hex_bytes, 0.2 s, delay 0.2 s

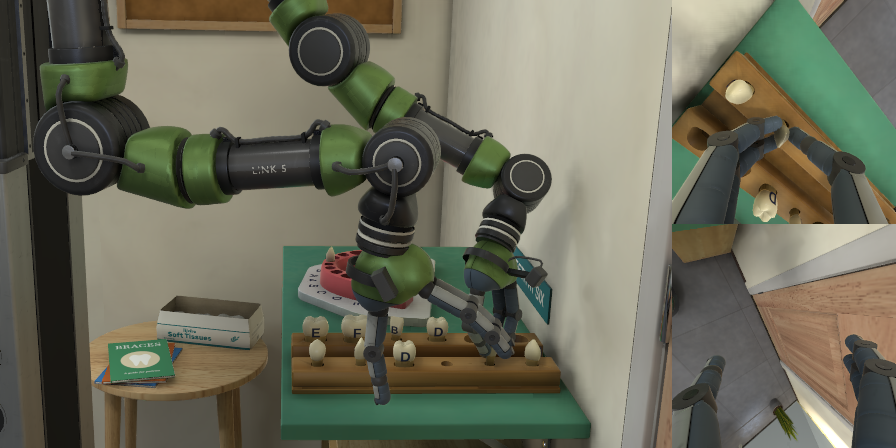R 122 412 923, 49 87 -11, 85 -50 -18, 126, tips 0 -75 146, 12 74 147, -12 74 147. L 234 517 1239, 5 100 -5, -72 0 -69, 6, tips 0 12 145, 12 -11 147, -12 -10 147. Base. Camera 581, 1 27 96, 100 -2 0

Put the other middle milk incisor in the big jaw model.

80080080080080080000080080080080080080080080080065D77E6948127E4547FFF800800800800800800800800800800800800
